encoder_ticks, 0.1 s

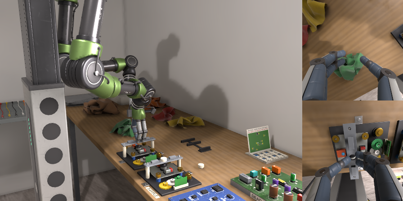R joints -29 -27 105 37 -62 106, 249 -65 881, 0 -3 -100, -1 -100 3, 10, tips 0 -13 144, 12 14 146, -12 14 146. L joints 2 -17 109 30 -107 42, 360 172 947, 27 -5 -96, -69 -70 -16, 34, tips 0 26 145, 12 -25 146, -12 -25 147. Torso joints 826. Base. Camera -282 -1184 1330, 46 86 -22, 88 -47 -2
1718,1744,3238,2472,1337,3258,10,0,-13,144,12,14,146,-12,14,146,2075,1852,3291,2389,833,2530,34,0,26,145,12,-25,146,-12,-25,147,826,0,0,2048

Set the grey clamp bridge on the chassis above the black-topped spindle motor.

1715,1746,3232,2472,1341,3257,0,0,-1,138,12,4,142,-12,3,141,2076,1852,3291,2389,833,2530,34,0,27,146,12,-25,146,-12,-25,147,826,0,0,2048
